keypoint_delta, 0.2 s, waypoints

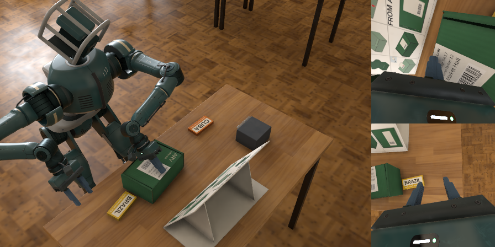R -353 1141 810, 49 82 -29, -51 0 -86, 50. L -91 1225 997, 57 75 -35, -63 67 40, 0. Base. Camera 1331, 0 70 72, 100 0 0

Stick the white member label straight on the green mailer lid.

R500500500 L500506499500500500500500500 B500500500
